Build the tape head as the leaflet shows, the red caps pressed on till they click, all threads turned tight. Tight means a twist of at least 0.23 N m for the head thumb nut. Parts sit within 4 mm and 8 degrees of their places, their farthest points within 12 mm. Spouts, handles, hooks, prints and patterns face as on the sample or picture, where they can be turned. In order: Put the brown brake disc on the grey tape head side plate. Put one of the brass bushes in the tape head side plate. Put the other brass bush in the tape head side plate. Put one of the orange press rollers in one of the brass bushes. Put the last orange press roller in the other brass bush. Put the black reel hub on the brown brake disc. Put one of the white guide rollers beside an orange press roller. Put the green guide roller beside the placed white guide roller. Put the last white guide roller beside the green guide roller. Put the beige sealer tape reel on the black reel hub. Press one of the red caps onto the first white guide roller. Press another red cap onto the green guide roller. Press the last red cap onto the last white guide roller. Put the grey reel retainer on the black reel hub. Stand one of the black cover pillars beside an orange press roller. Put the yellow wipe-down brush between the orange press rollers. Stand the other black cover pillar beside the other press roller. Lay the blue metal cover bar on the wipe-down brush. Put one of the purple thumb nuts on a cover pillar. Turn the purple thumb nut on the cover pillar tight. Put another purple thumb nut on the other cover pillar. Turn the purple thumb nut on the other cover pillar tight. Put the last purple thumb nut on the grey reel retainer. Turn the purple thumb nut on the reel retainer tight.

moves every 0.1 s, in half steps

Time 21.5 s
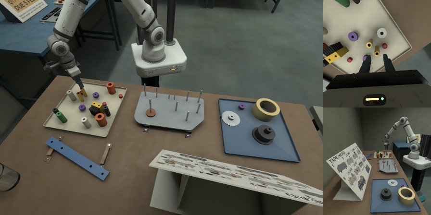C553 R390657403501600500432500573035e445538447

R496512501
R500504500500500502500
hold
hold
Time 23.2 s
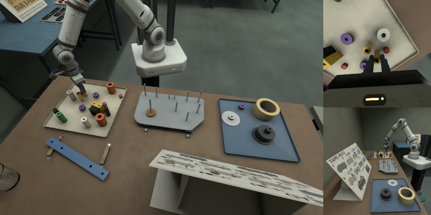C553 R391668402500600500432500573018e440543443

hold
hold
hold
R504484499
R513466499
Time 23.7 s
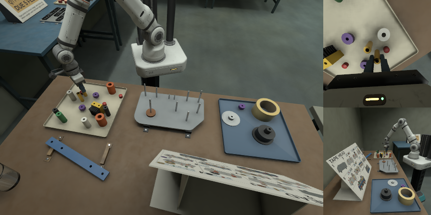C553 R391667402500600500432500573017e441542443

R535448498
R560440498
R583442495
R598450494
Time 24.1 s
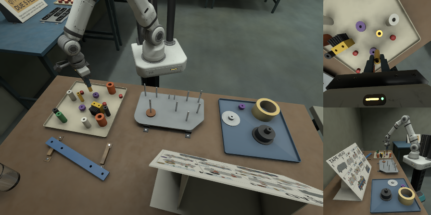C553 R405654401499600500432499573017e452534448

R604460494
R608464495
R610466495
R610466495
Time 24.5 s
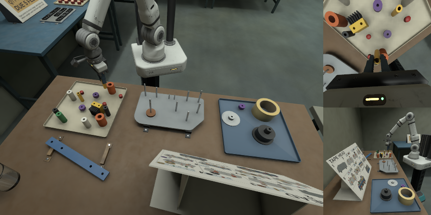C553 R428646400499600500432499573017e468528455

R611468493
R609468493
R609468493
R610468495
